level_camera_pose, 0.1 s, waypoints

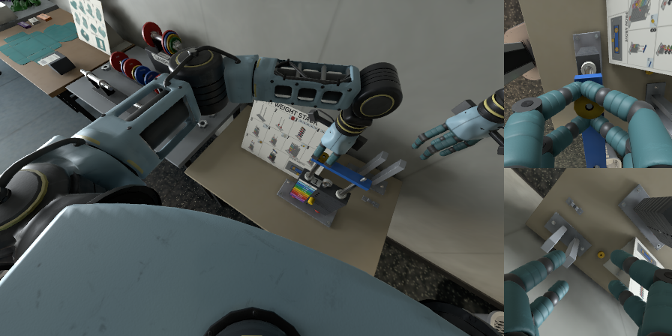R 497 396 256, 0 100 0, -98 0 -18, 44, tips 18 -30 131, 19 30 131, -19 30 131, -19 -30 131. L 207 420 243, 0 100 0, 65 0 76, 0, tips 21 0 126, 19 -10 131, -19 -4 128, -19 8 130. Base. Camera 787, 0 90 45, 100 0 0
R624599314500600500402500482044t500500500i500500500m500500500r500500500 L552605311500600500565500576000t500500500i500500500m500500500r500500500 B500500500

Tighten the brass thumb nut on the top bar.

R624599314501600499402500481045r500500499 L551605311500600500565500576040t499530505i500482501m500473503r500520502
